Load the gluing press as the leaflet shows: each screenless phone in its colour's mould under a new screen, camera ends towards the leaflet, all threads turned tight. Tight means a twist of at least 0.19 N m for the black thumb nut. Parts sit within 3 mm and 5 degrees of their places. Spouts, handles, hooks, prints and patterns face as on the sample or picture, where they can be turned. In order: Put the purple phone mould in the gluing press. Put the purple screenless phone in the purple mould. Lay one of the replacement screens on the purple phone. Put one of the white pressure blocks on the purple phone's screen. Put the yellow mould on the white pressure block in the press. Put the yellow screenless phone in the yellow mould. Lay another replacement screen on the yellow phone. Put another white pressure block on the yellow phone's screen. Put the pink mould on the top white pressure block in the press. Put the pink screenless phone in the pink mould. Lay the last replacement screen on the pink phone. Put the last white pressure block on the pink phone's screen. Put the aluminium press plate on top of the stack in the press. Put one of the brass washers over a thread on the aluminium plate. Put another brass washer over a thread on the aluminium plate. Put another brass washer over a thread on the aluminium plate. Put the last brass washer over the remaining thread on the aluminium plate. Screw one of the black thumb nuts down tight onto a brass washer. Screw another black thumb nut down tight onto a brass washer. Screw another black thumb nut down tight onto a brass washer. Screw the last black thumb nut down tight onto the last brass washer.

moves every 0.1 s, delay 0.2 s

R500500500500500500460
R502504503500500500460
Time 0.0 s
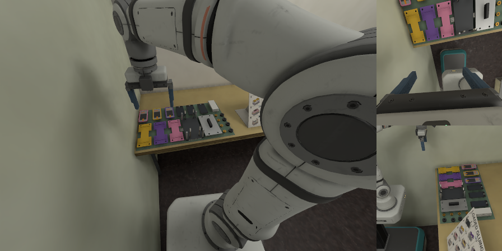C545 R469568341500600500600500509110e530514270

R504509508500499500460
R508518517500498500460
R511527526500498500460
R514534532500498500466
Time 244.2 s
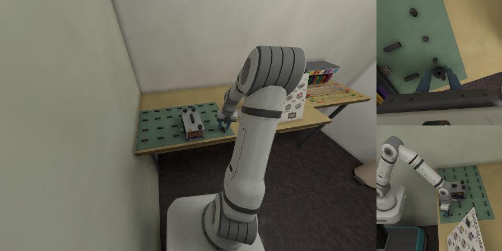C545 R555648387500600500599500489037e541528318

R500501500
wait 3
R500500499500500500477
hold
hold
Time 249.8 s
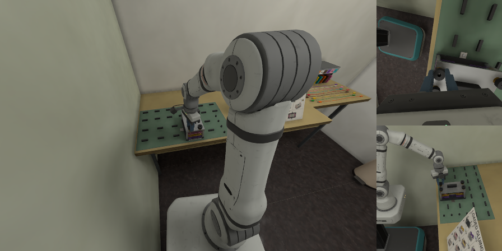C545 R502628370500600500475500597025e524518295

R500500501500560500500
R500500501500560500500
R500500501500560500500
R500500501500560501500
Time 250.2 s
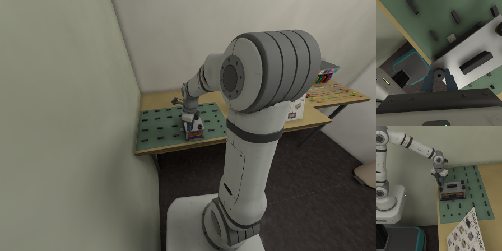C545 R502628370501600500555500584025e524518295

R500500501500560501500
R500500501500560500500
R500499501500560500500
R500499501500560501500
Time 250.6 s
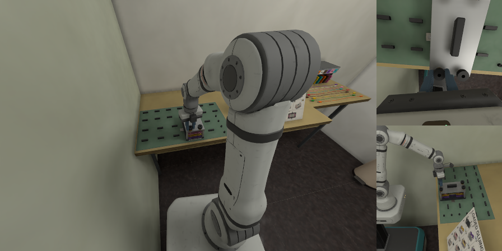C545 R502628370501600500599499515025e524518295

R500499501500560501500
R500499501500559500500
R500499501500559500500
R500499501501560501500
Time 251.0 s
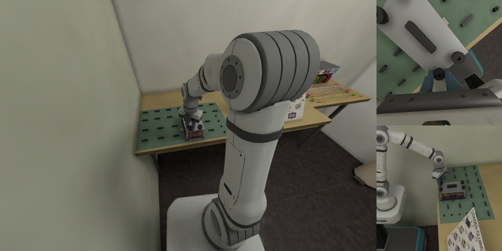C545 R502628370501600500578499437025e524518295

R500499501501560500500
R500499501500560500500
R500499501501560500500
R500499501501560500500
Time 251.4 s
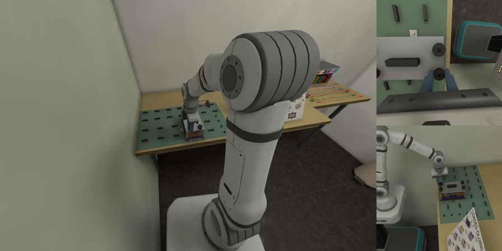C545 R502628370500600499506499400025e524518295

R500499501500560500500
R500499501500557500500
R500499501501544500500
R500499501500529500510
